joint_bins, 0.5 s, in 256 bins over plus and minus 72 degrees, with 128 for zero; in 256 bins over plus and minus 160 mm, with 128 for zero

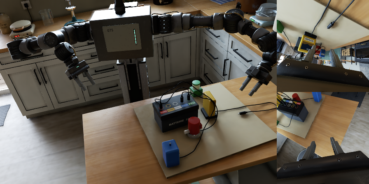R joints 97 48 -74 135 -70 -5 127, 478 -156 244, 38 50 -78, 79 -61 0, 50. L joints 113 76 -130 56 -60 60 22, 478 637 144, 39 -62 -68, 85 52 1, 46. Torso joints 735. Base. Camera 1507 230 939, -80 -11 -59, -5 99 -12

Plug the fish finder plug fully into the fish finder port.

128 128 128 128 128 128 128 116 104 121 137 113 140 138 128 107 128 128 128 128
